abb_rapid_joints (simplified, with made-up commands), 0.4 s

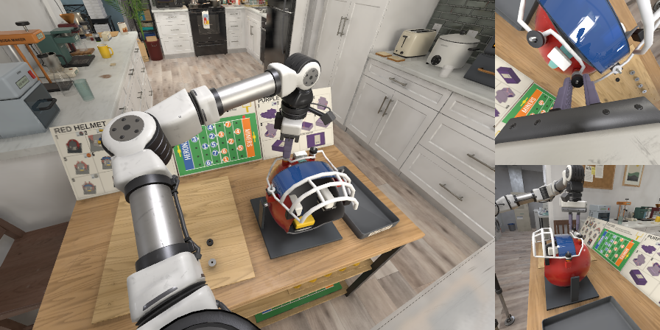R joints -7 104 81 95 75 98 40, 625 -345 314, 1 0 -100, -77 64 0, 21. Torso joints 684. Base. Head -25 43. Camera 245 -36 701, 66 -31 -68, -43 -90 0
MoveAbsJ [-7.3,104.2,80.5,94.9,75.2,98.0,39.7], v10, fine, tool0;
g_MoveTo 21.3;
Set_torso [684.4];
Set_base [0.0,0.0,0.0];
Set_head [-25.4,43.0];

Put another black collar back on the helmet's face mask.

MoveAbsJ [-7.3,103.5,81.3,95.4,75.9,97.2,39.6], v30, fine, tool0;
g_MoveTo 0.5;
Set_head [-25.5,43.0];
